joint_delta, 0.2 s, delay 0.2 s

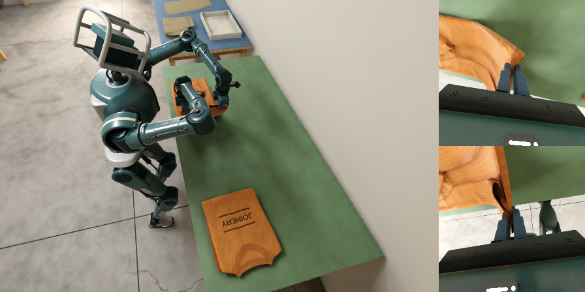R joints 110 12 -98 119 -76 70 -82, 288 44 1033, 0 13 -99, 11 -99 -13, 8. L joints 105 18 -103 88 103 -89 72, 472 62 1032, -1 12 -99, 8 -99 -12, 8. Torso joints 423. Base. Camera 286 -869 1943, 12 59 -80, 99 -16 3

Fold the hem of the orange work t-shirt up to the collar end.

R537408548402563530499501 L551588505549527463460499 B500500500
